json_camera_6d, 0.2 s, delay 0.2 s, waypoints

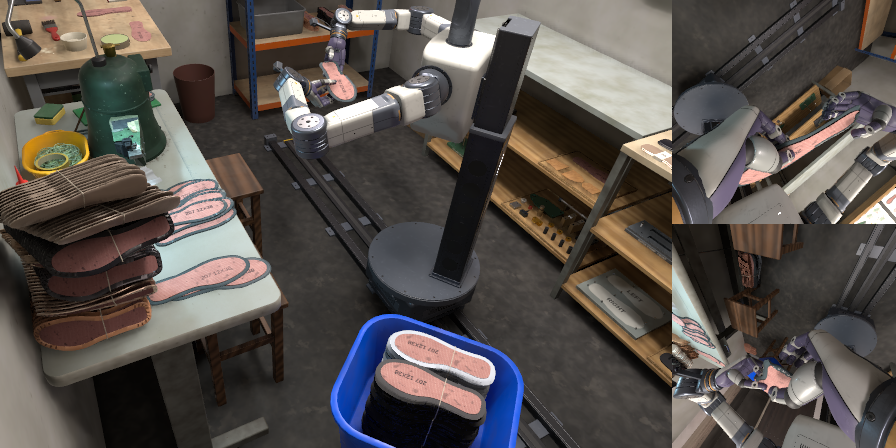R -26 -567 1854, -5 64 -77, -20 75 63, 46, tips 15 16 125, 21 77 126, 4 78 126, -12 78 122, -27 80 109. L -12 -478 1773, 80 -44 40, 9 -57 -81, 0, tips 15 -36 124, 21 -50 126, 4 -50 123, -12 -47 122, -28 -49 110. Base. Camera 1706, 6 -76 -65
{"right": {"position": [-0.026, -0.567, 1.854], "rotation": [-0.979, -0.184, -0.086, -0.196, 0.748, 0.634], "gripper": 0.046, "thumb": [0.015, 0.016, 0.125], "index": [0.021, 0.077, 0.126], "middle": [0.004, 0.078, 0.126], "ring": [-0.012, 0.078, 0.122], "little": [-0.027, 0.080, 0.109]}, "left": {"position": [-0.012, -0.478, 1.773], "rotation": [-0.588, -0.692, 0.419, 0.095, -0.573, -0.814], "gripper": 0.000, "thumb": [0.015, -0.036, 0.124], "index": [0.021, -0.050, 0.126], "middle": [0.004, -0.050, 0.123], "ring": [-0.012, -0.047, 0.122], "little": [-0.028, -0.049, 0.110]}, "base": [0.000, 0.000, 0.000]}

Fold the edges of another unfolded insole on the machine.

{"right": {"position": [-0.026, -0.567, 1.855], "rotation": [-0.978, -0.191, -0.085, -0.201, 0.746, 0.634], "gripper": 0.046, "thumb": [0.015, 0.016, 0.125], "index": [0.021, 0.077, 0.126], "middle": [0.004, 0.078, 0.126], "ring": [-0.012, 0.078, 0.122], "little": [-0.027, 0.080, 0.109]}, "left": {"position": [-0.012, -0.478, 1.772], "rotation": [-0.588, -0.692, 0.419, 0.095, -0.573, -0.814], "gripper": 0.000, "thumb": [0.016, -0.054, 0.118], "index": [0.020, -0.042, 0.122], "middle": [0.004, -0.049, 0.123], "ring": [-0.012, -0.045, 0.121], "little": [-0.028, -0.049, 0.110]}, "base": [0.000, 0.000, -0.001]}
